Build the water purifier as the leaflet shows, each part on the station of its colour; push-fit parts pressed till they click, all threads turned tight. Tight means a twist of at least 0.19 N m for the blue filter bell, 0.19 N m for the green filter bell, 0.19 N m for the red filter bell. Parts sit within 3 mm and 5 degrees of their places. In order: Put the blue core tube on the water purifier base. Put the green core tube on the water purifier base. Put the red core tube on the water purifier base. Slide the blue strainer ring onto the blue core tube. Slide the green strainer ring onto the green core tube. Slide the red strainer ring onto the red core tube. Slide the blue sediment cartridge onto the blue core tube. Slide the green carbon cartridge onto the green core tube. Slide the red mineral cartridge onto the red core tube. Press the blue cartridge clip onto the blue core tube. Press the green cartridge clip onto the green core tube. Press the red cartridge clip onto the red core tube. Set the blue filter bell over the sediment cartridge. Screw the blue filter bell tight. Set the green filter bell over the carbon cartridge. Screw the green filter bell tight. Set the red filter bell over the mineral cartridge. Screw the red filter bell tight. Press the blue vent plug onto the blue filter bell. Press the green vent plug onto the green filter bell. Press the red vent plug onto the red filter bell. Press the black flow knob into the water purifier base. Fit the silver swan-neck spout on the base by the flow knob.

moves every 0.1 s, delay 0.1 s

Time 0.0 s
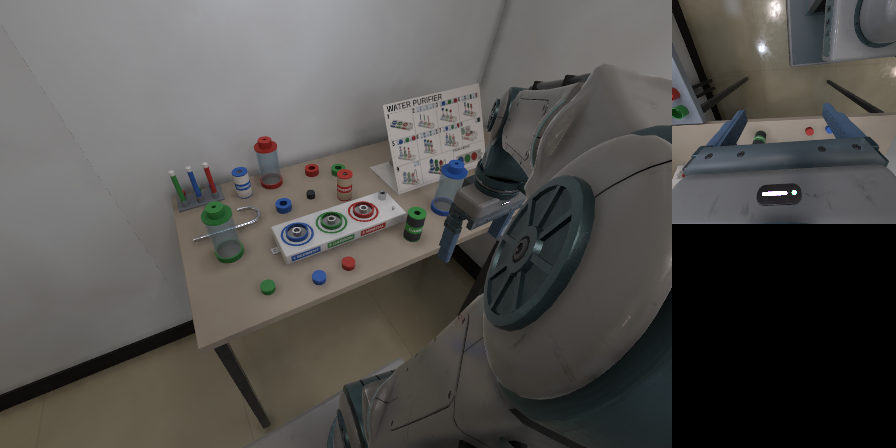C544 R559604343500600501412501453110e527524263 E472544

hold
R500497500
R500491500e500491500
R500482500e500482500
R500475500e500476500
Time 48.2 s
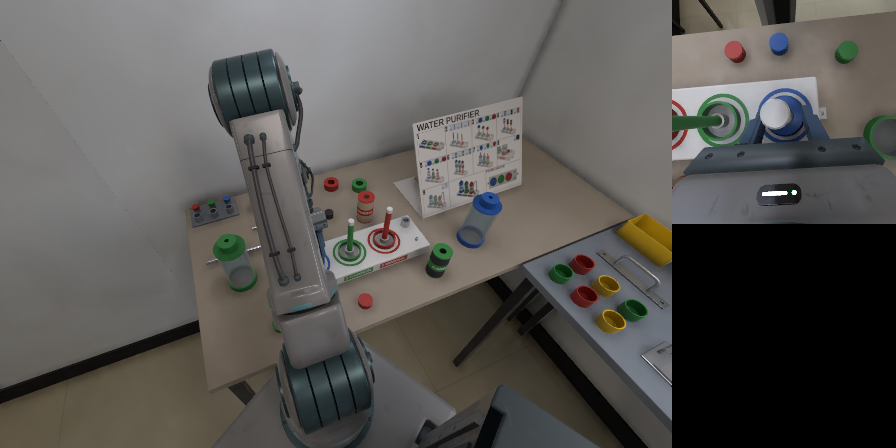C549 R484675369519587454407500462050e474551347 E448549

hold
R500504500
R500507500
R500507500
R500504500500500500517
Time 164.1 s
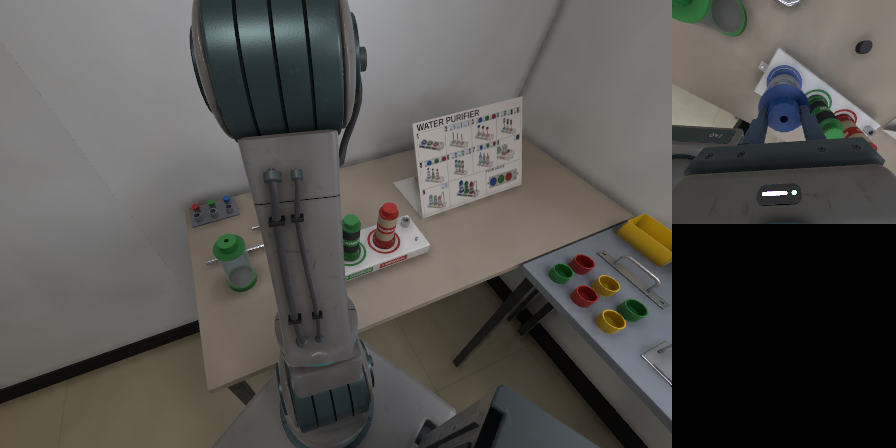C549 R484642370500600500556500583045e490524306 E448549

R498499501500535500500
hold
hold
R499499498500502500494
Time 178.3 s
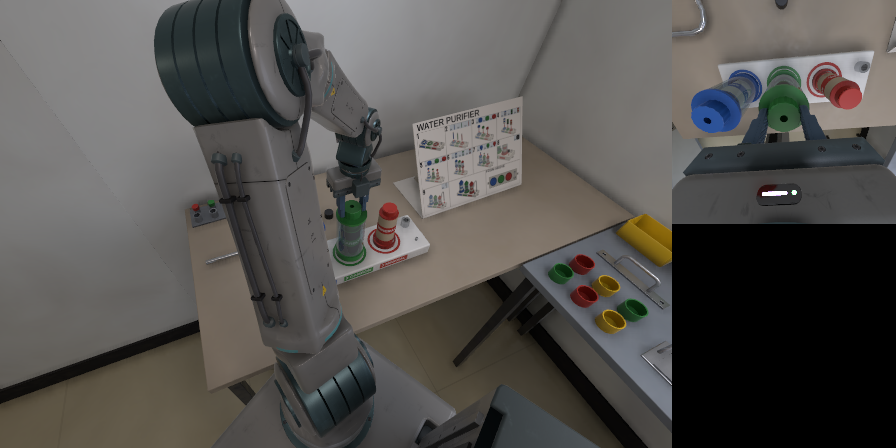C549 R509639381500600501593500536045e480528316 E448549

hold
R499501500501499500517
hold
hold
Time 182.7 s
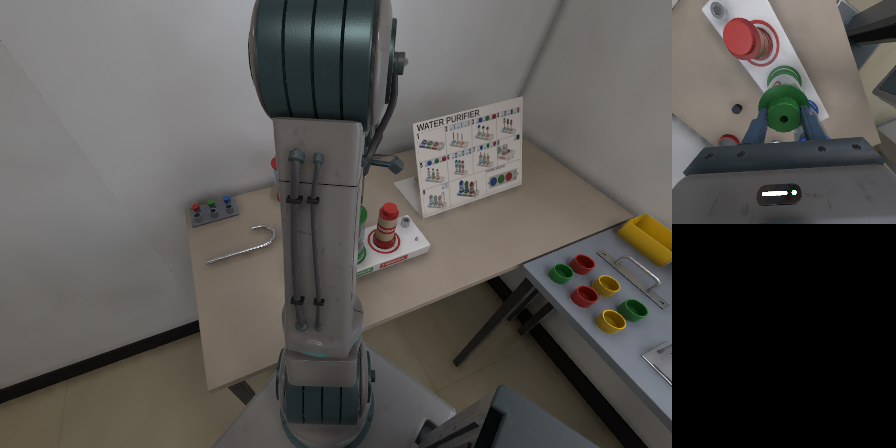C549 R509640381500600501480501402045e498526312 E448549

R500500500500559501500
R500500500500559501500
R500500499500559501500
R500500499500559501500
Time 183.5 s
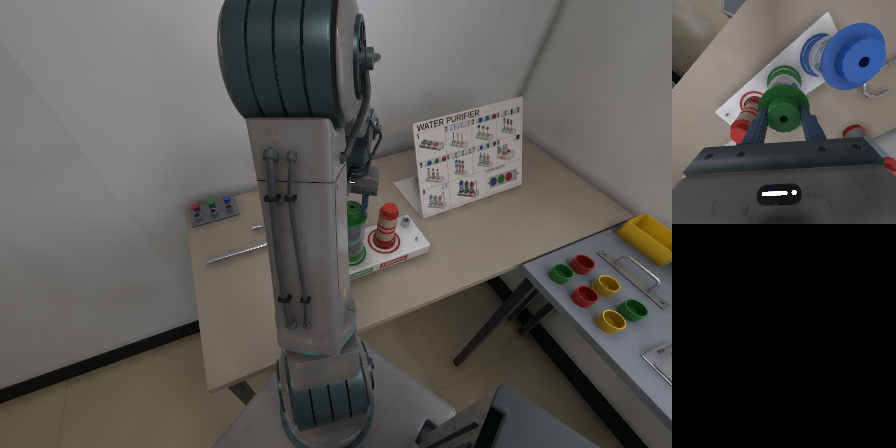C549 R509640381501600501404500529045e492526313 E448549

R499500499500559501500e497500500
R499500499501559501500
R499500499501559501500
R499500500501559501500
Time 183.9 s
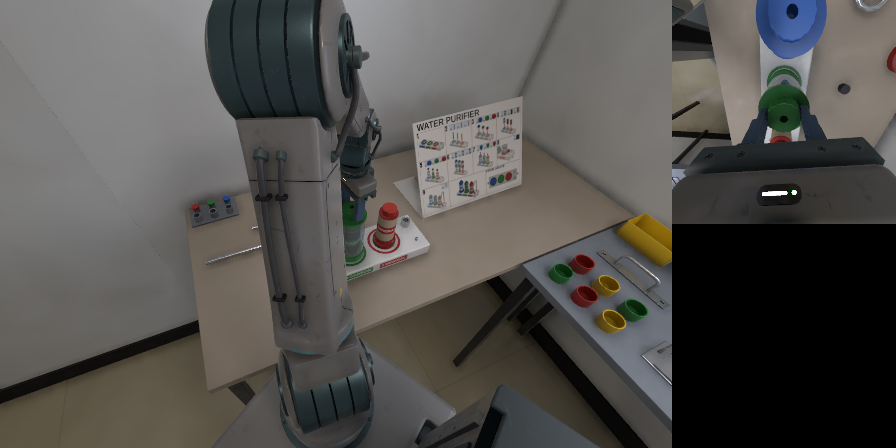C549 R509640381501600501457500590045e490527314 E448549

R499499500501559501500
R499499500501559501500
R499499500501559501500
R499499500501559501500
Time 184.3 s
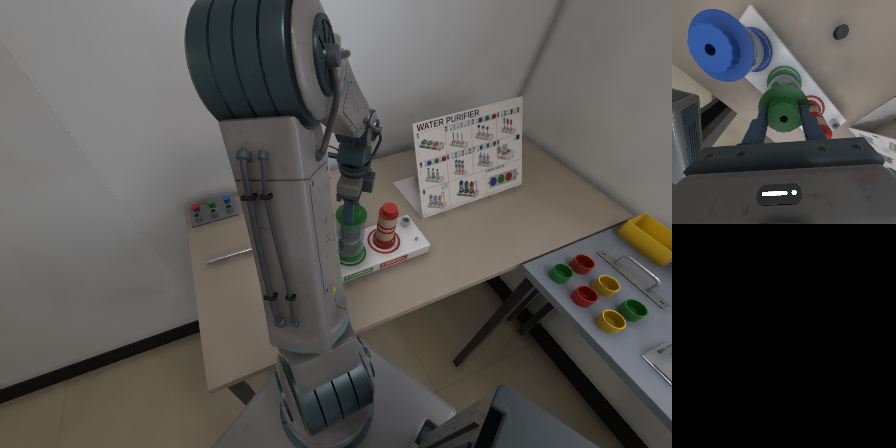C549 R509640381500600500538500592045e486527315 E448549

R499499500501559501500
R499499501501555500500
R499499501501536500500
R499499501501515500500
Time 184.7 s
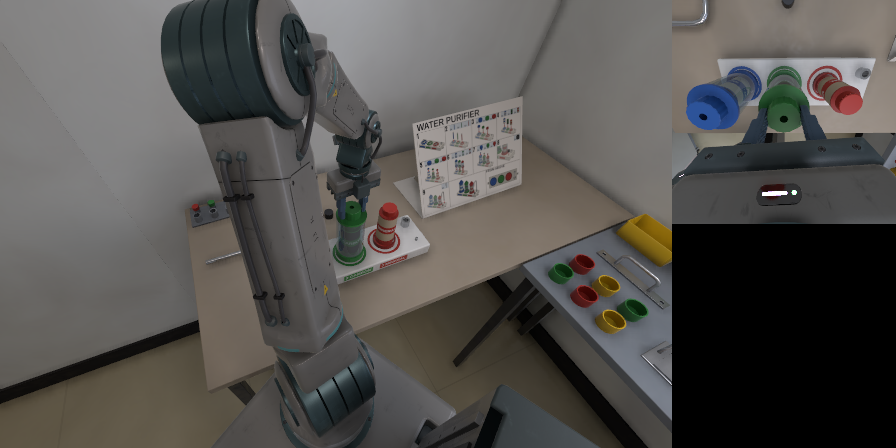C549 R509640381499600501592500539045e481528316 E448549

hold
hold
R499499501501499500517
hold
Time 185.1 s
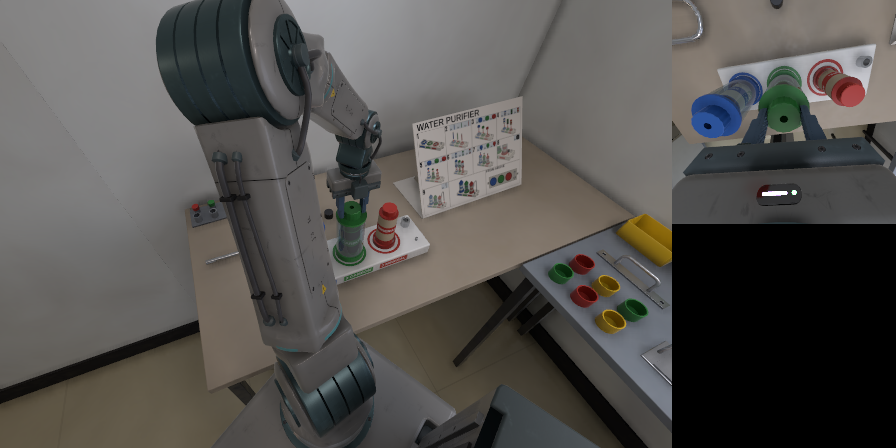C549 R509640381499600501595500533051e480529316 E448549

hold
hold
R500500500500496500500
R500500499500477500500
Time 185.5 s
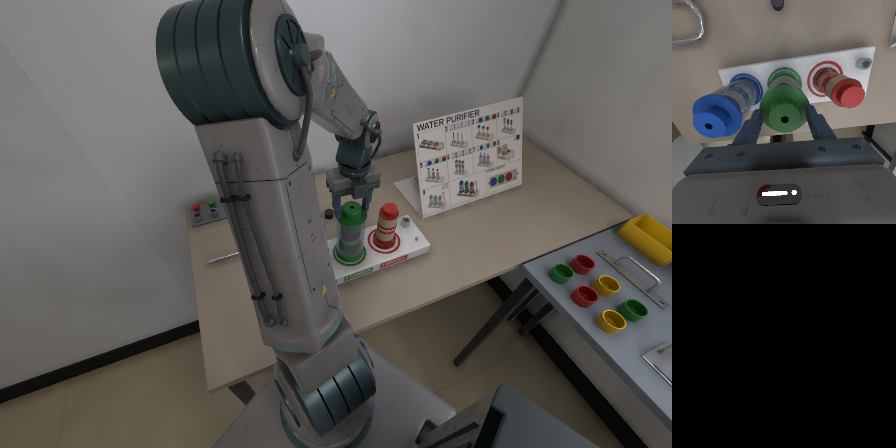C549 R509640381499600502594500534062e481528316 E448549

R501500499500456500500
R501500500500444499500
R500500501500441499500
R499500500500440500500
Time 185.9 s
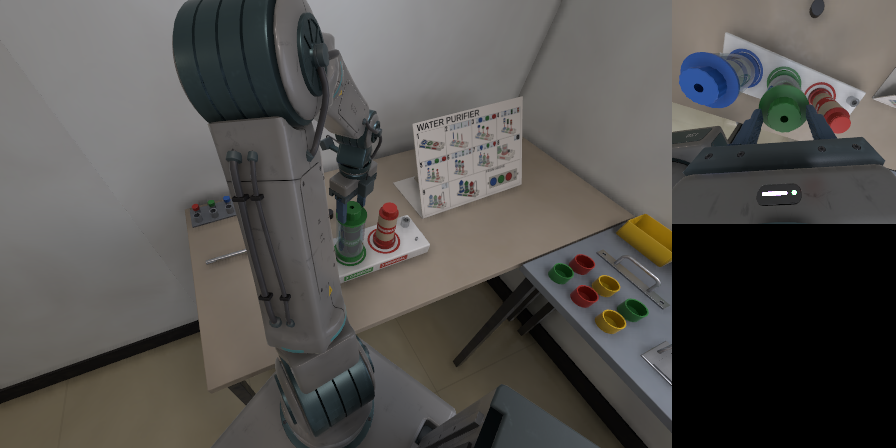C549 R509640381500600501549499587062e485527315 E448549

R500500500500441500500
R501500500501441500500
R500499500501441500500
R500499500500441500500
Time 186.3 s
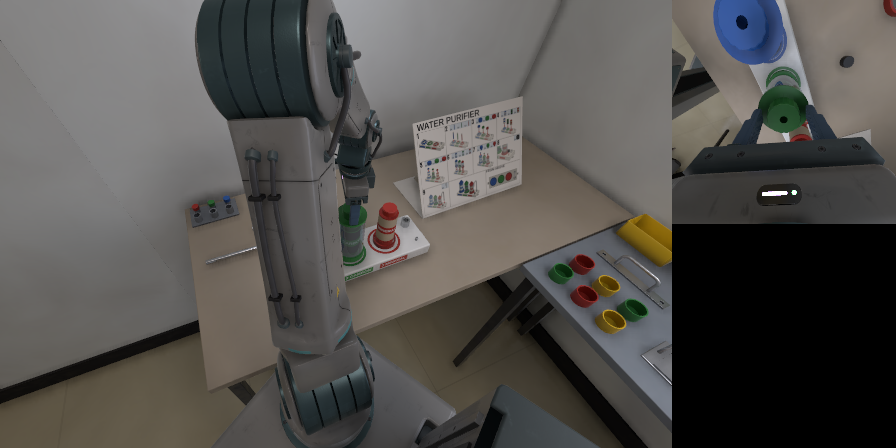C549 R509640381500600502478498598062e488527314 E448549

R500500500500441499500
R500501500500441499500
R500500499500441500500
R500500500500441500500
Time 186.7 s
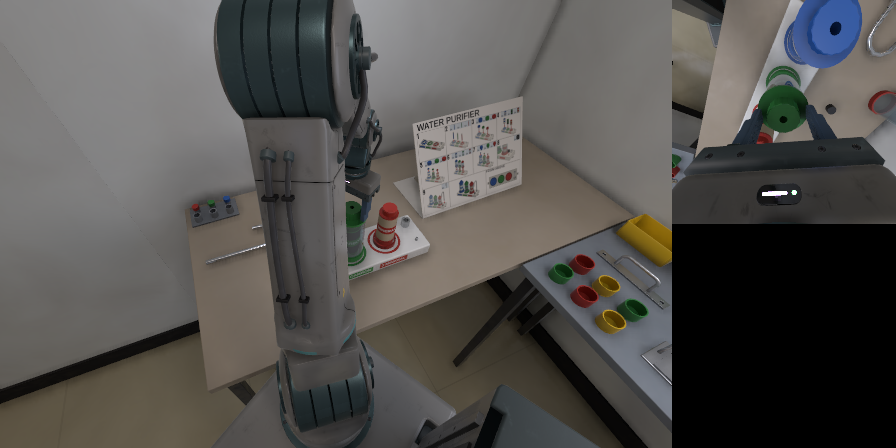C549 R509640381500600502413499550062e492526313 E448549

R500500500500441500500
R500500500500441499500
R500499500500441499500
R500500500500441500500
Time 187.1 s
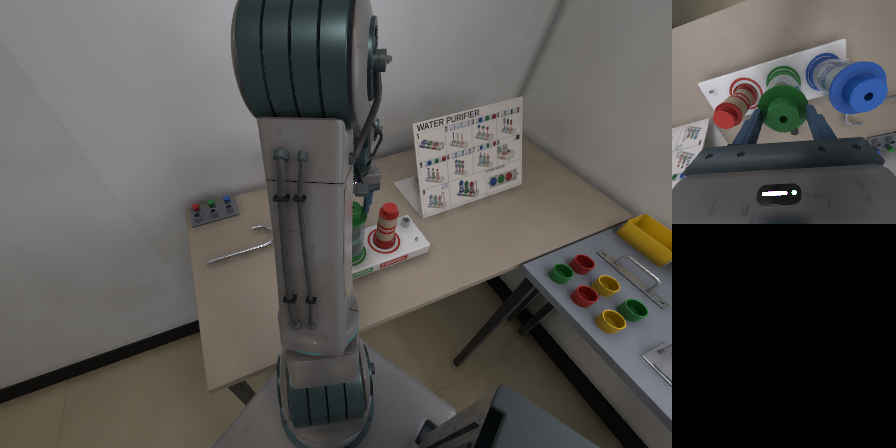C549 R509640381500600501409500460062e495526313 E448549

R500500500500441500500
R500500500500441500500
R500500500501441500500
R500500500501441500500
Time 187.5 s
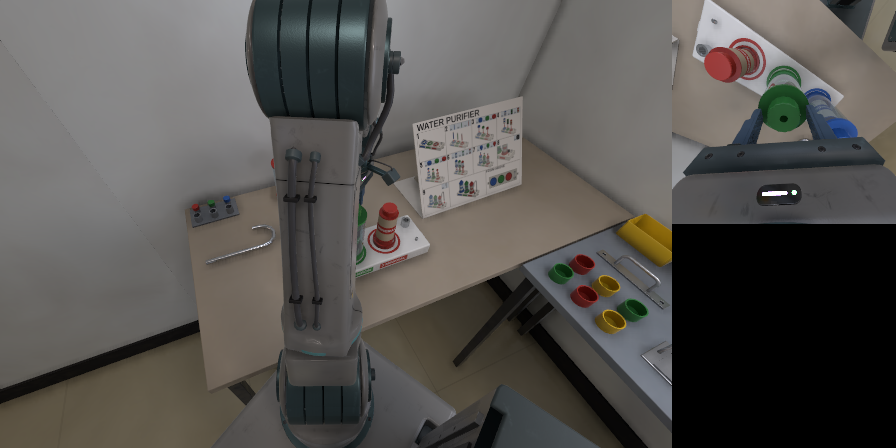C549 R509640381499600501459501409062e497526313 E448549

R500500500500441499500
R500500500500441499500
R500500500500445500500
R500500500500465500500
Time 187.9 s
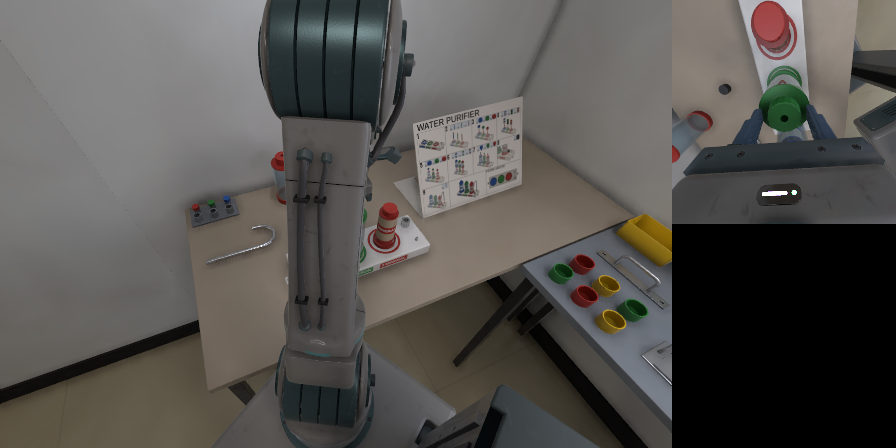C549 R509640381500600501539501408062e500526312 E448549

R500500500500486500500
hold
R500500500500500500478
hold
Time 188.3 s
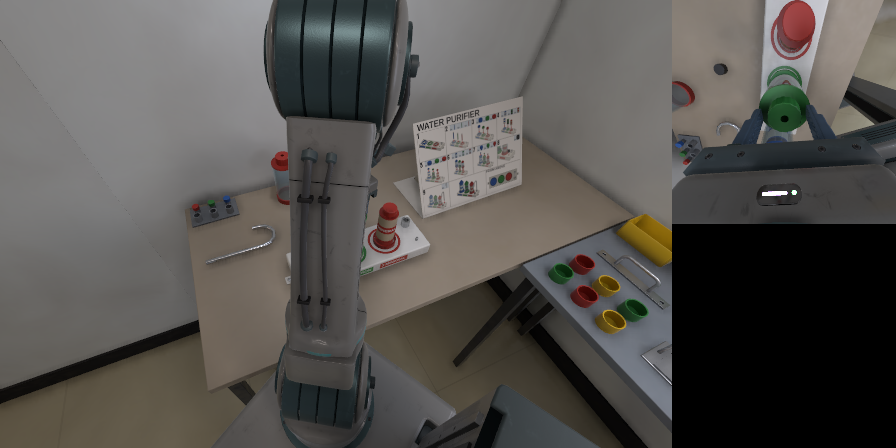C549 R509640381500600501558501419062e500526312 E448549

hold
hold
R500500500501504500500
R500500500500523500495
R500500500500544500500
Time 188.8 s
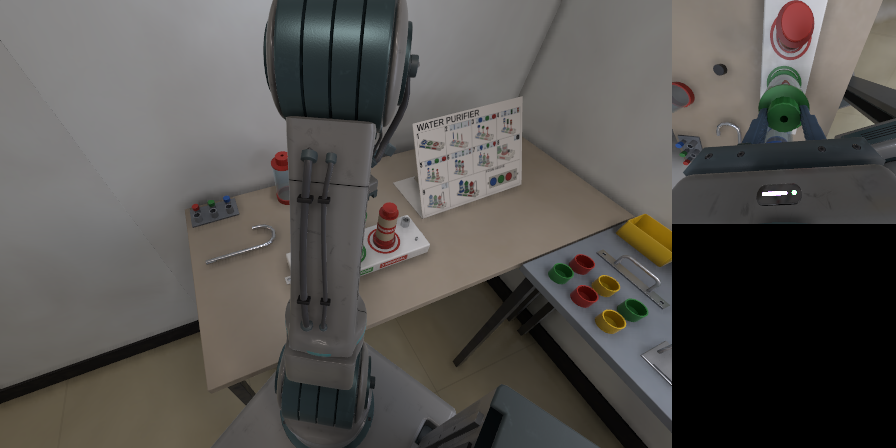C549 R509640381500600501557501418045e500526312 E448549

R500500500500556501500
R500500500500559501500
R500500500500559501500
R500500500500559500500
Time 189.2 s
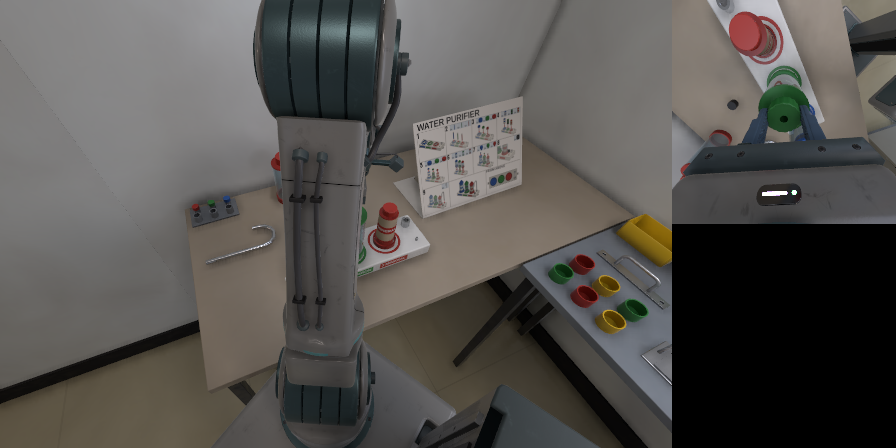C549 R509640381500600501490501400045e498526313 E448549

R500500500500559500500
R500500500500559500500
R500500500500559501500
R500500500500559501500
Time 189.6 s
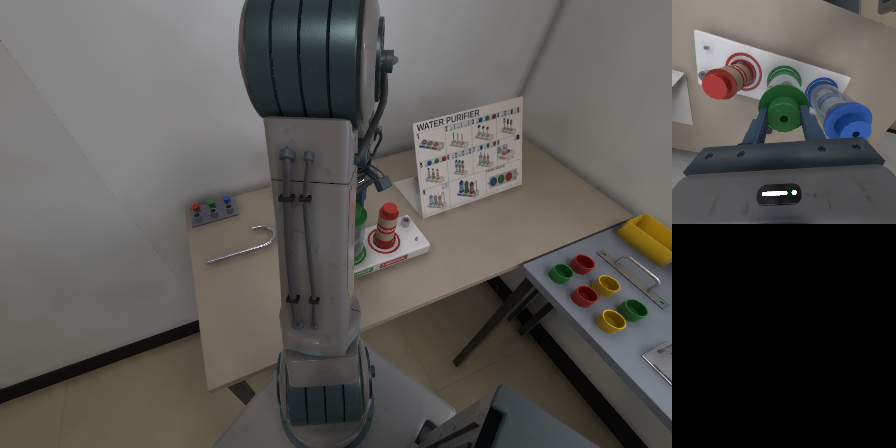C549 R509640381500600501420501440045e496526313 E448549

R499500499500559501500
R499500499500559501500
R499500499500560501500
R499500499500560501500
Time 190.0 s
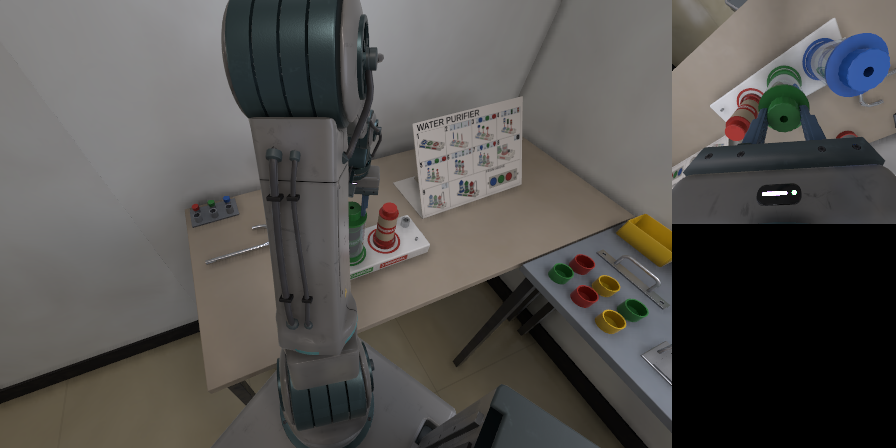C549 R509640381500600501404500529045e492526314 E448549

R499499500500559501500
R499499500500559501500
R499499500501559501500
R499499500501559501500e496500500
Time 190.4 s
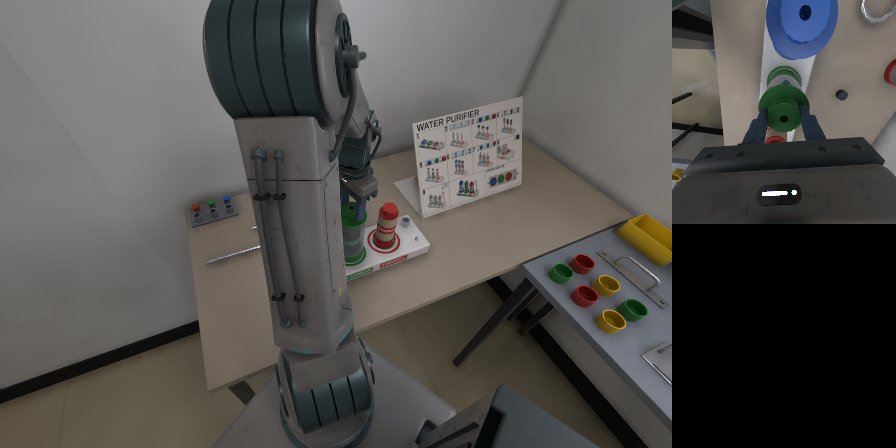C549 R509641381501600501448500585045e489527315 E448549

R499499500501559501500
R499499500501559501500
R499499500501559501500
R499499500501559501500
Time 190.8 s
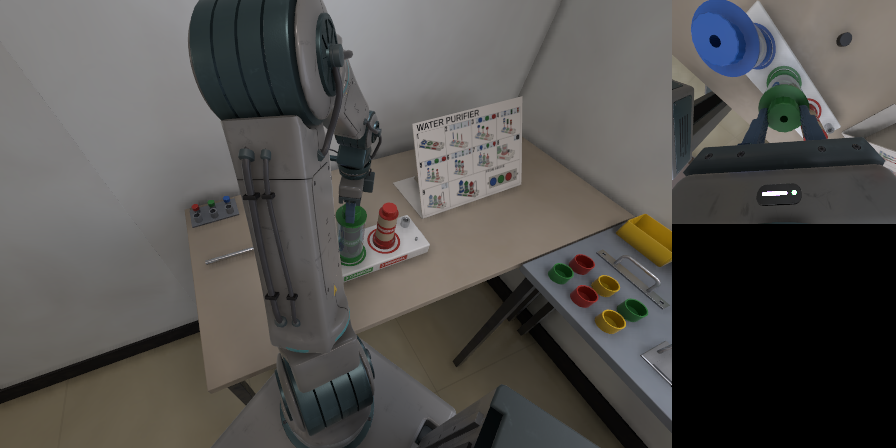C549 R509641381500600501528499596045e486527315 E448549

R499499500501559501500
R499499500500555500500
R499499500500536500500
hold
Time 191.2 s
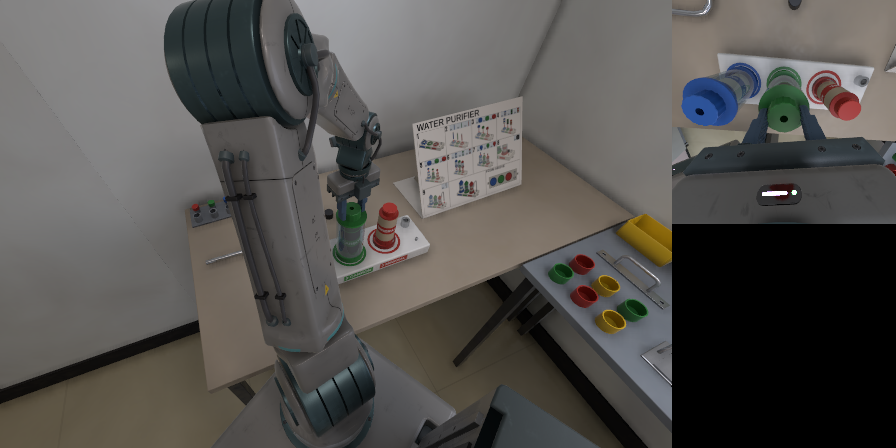C549 R509641381500600501589500545045e481528316 E448549

hold
R499499500500500500500
hold
hold
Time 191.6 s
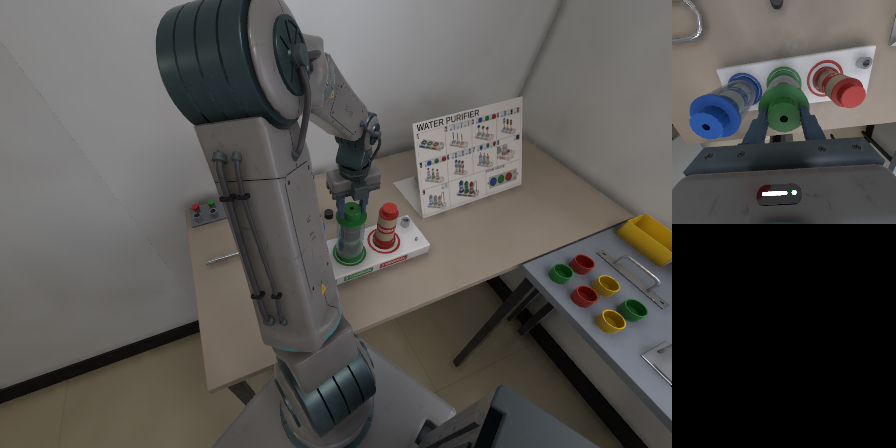C549 R509641381500600501594500533045e480529316 E448549

R499499500500499500518
hold
hold
hold
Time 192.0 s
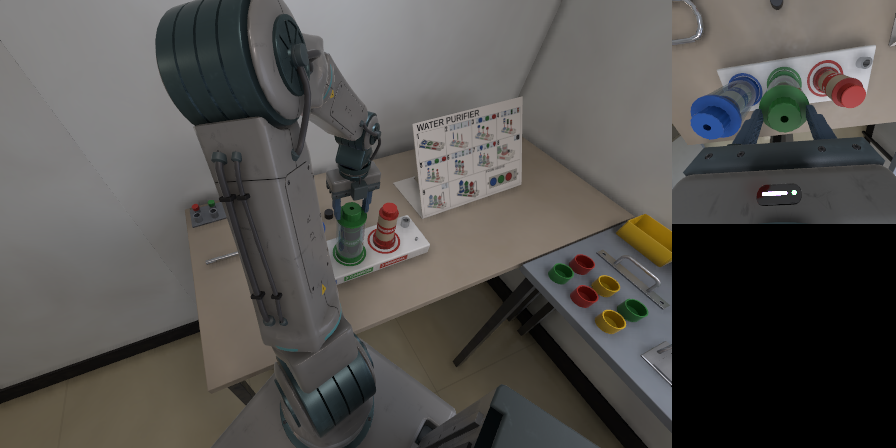C549 R509641381500600501594500533063e480529316 E448549

R501500500500496500500
R500500500500478500500
R500500500500458500500
R500500500500447500500
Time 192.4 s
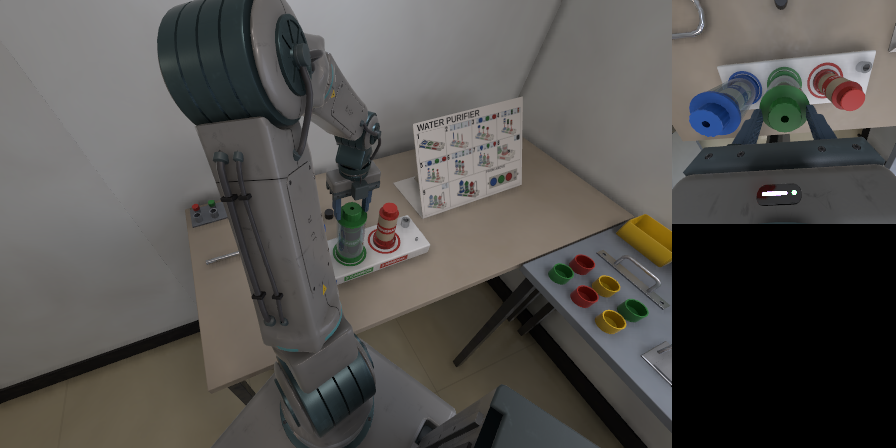C549 R509641381500600501590500544063e481528316 E448549

R501500500500444500500
R500499500500444500500
R500499500501444500500
R500500500501444500500
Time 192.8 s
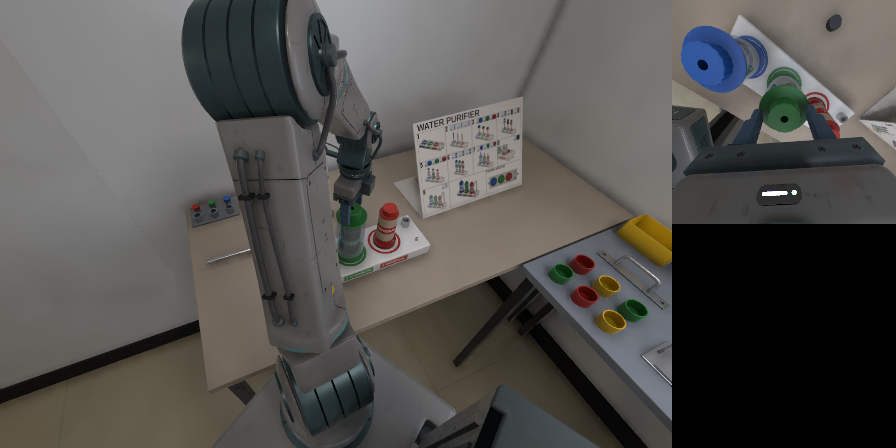C549 R509641381499600501525499597063e487527315 E448549

R500500500500444499500
R500500500500444499500
R500500500500444500500
R500500500500445500500
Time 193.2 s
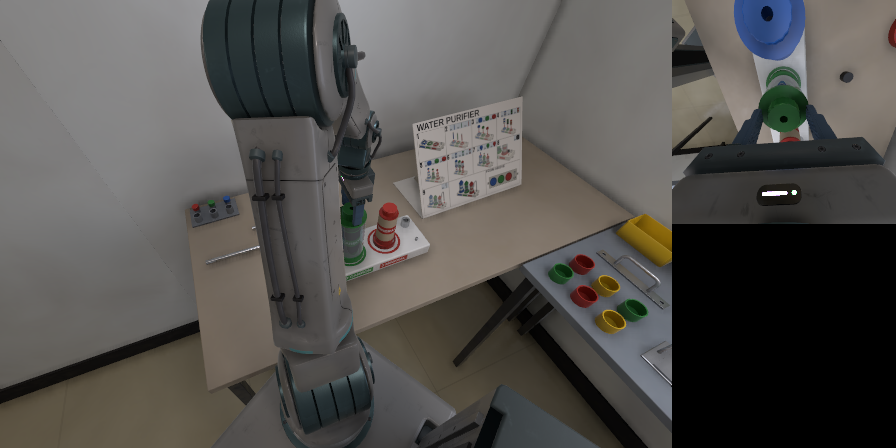C549 R509641381500600501457499590063e490527314 E448549

R500500500500445500500
R500500500500444500500
R500500500500444500500
R500500500500444499500
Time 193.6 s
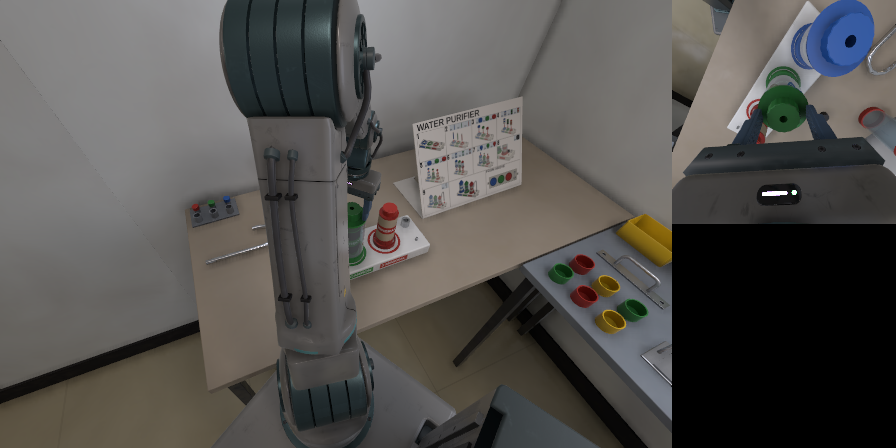C549 R509641381499600501406499534063e493526314 E448549

R500500500501444499500
R500500500501444500500
R500500500500444500500
R500500500500444499500
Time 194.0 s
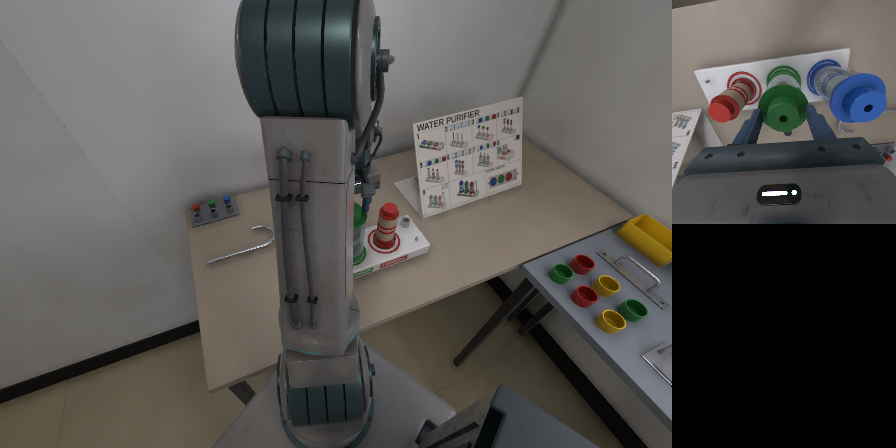C549 R509641381499600502410500457063e496526313 E448549

R500500500500444499500
R500500500500444500500
R500500500500445500500
R500500500500445500500
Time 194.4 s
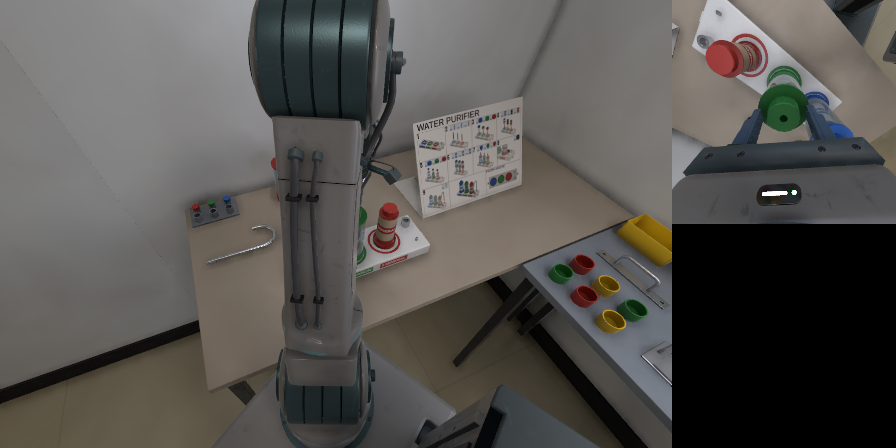C549 R509641381500600501467501406063e498526313 E448549

R500500500500448500500
R500500500500466500500
R500500500500486500500
hold
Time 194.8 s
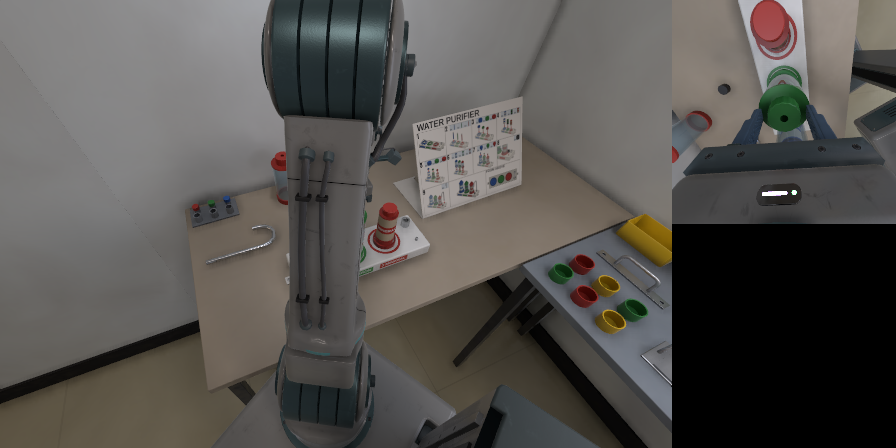C549 R509641381499600501533501406063e500526313 E448549

R500499500501500500478
hold
hold
hold
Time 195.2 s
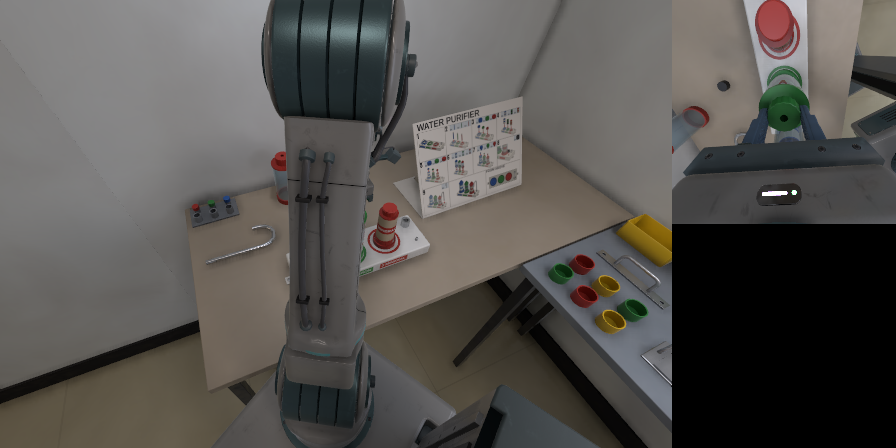C549 R509641381499600502535502406044e500526313 E448549

R500500500500504500500
R500500500500523500496
R500500500500544500500
R500501500500556500500
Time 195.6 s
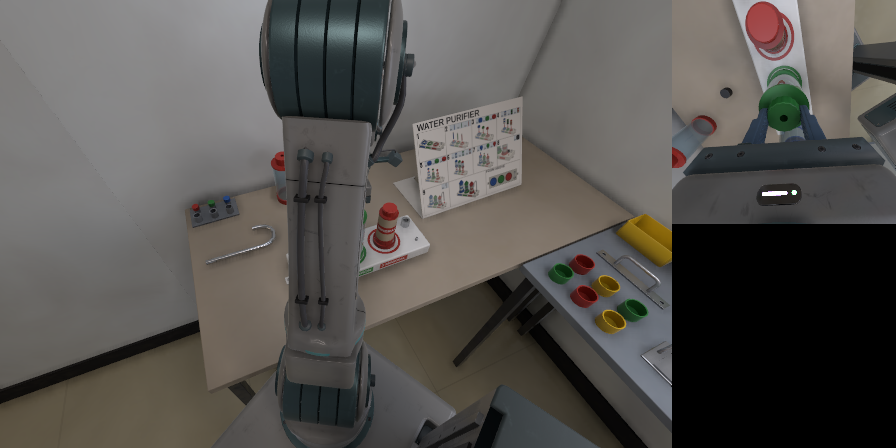C549 R509641381500600502515502401044e500526312 E448549

R500500500500559500500
R500500500500559501500
R500500500500559501500
R500500499500559501500
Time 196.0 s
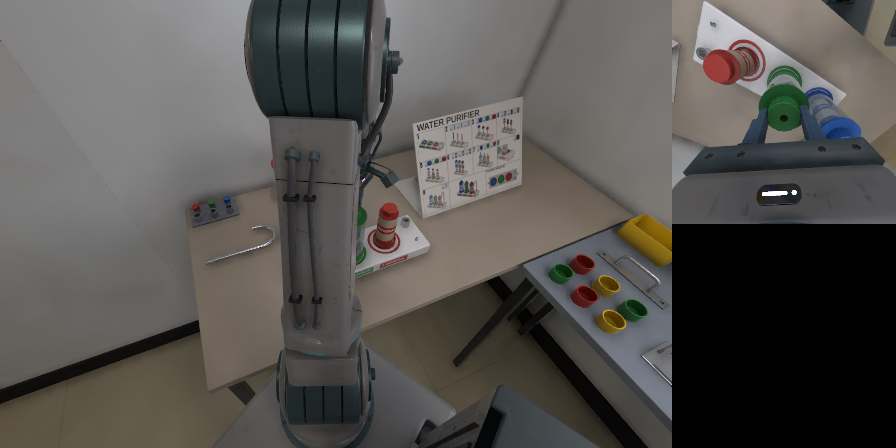C549 R509641381500600502438501422044e497526313 E448549

R500500499499560501500
R500500499500559501500
R500500499500559501500
R499500499500559502500
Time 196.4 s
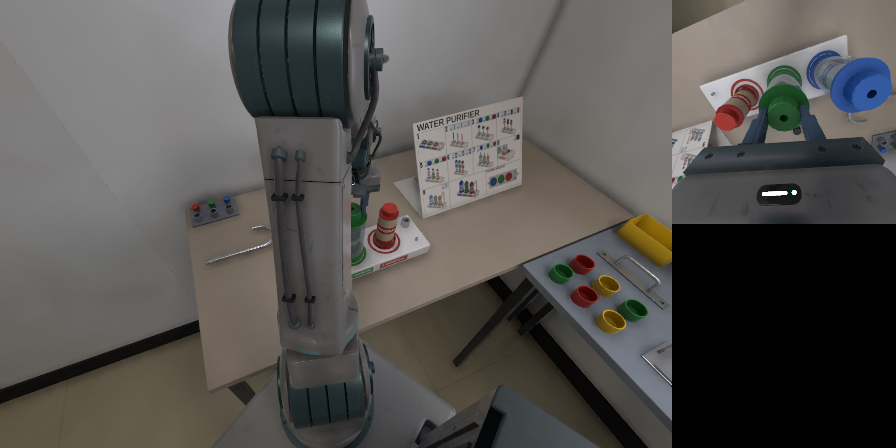C549 R509641381501600502400501504044e493526314 E448549

R499500499500559502500
R499500499500559502500
R499500499500559502500
R499500499500559501500
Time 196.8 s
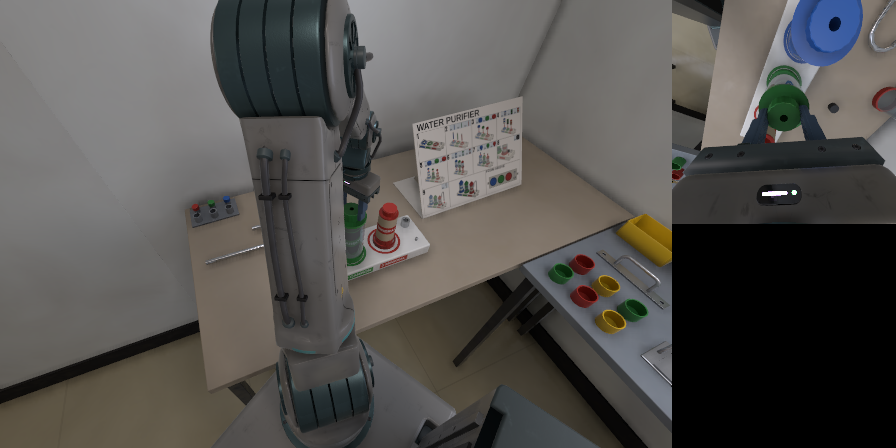C549 R509641381500600501435499576044e490527314 E448549

R499500499500559501500
R499500500500559501500
R499500500501559501500e494501501
R499500500501559501500
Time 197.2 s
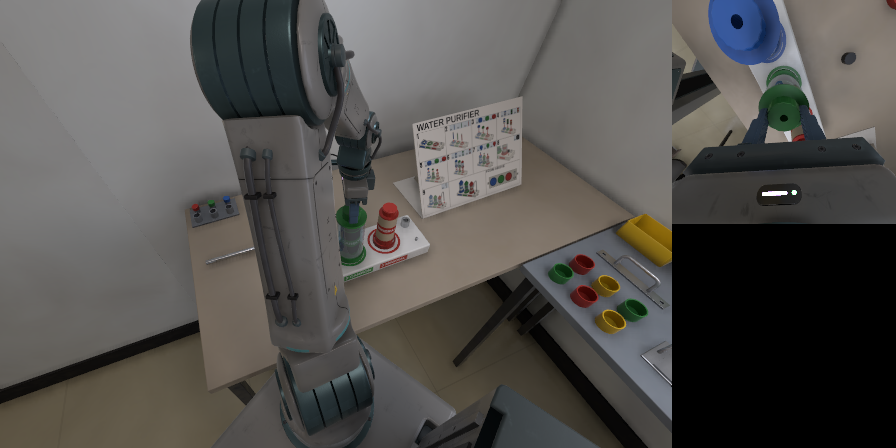C549 R509641381500600501502499600044e487527315 E448549

R499500500501560501500
R499500500501559501500
R499500500500559501500
R499500501500559501500
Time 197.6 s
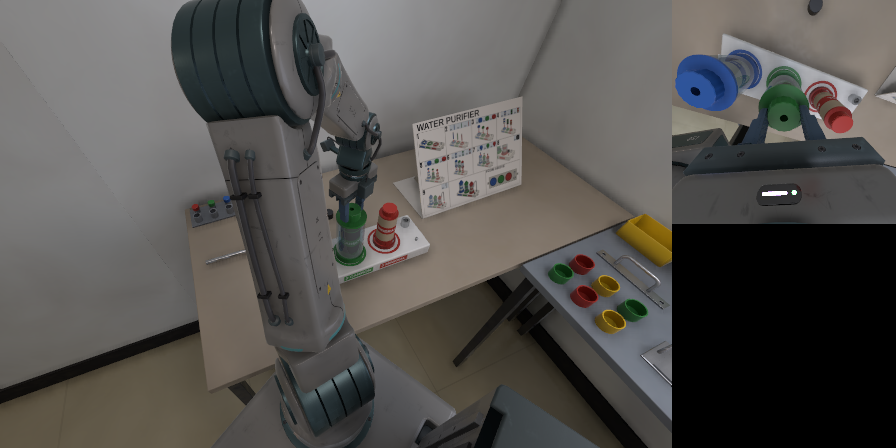C549 R509641381500600501582499557044e482528316 E448549

R499500501500556501500
R499500501500537501500
hold
hold
